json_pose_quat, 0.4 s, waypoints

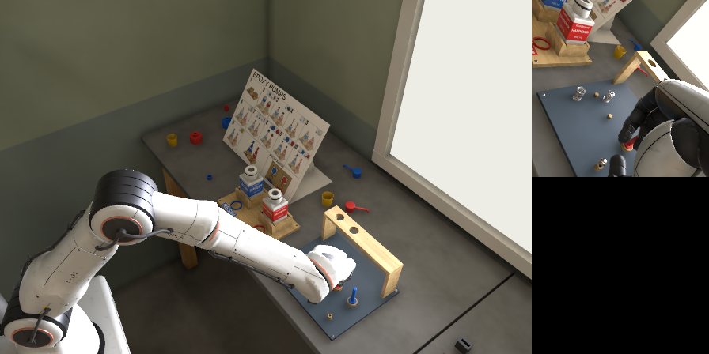R 678 -93 889, 4 3 -100, 77 64 5, 8, tips 24 45 155, 25 88 157, 9 61 105, -14 57 94, -30 55 85. Base. Camera 240 -658 1942, 33 65 -68, 89 -46 -1
{"arm": {"position": [0.678, -0.093, 0.889], "rotation": [0.010, 0.426, 0.905, 0.020], "gripper": 0.008, "thumb": [0.024, 0.045, 0.155], "index": [0.025, 0.088, 0.157], "middle": [0.009, 0.061, 0.105], "ring": [-0.014, 0.057, 0.094], "little": [-0.030, 0.055, 0.085]}, "base": [0.000, 0.000, 0.000]}

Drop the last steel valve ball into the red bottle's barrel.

{"arm": {"position": [0.676, -0.097, 0.841], "rotation": [0.007, 0.425, 0.905, 0.013], "index": [0.025, 0.087, 0.156], "middle": [0.008, 0.062, 0.105], "little": [-0.030, 0.056, 0.085]}}
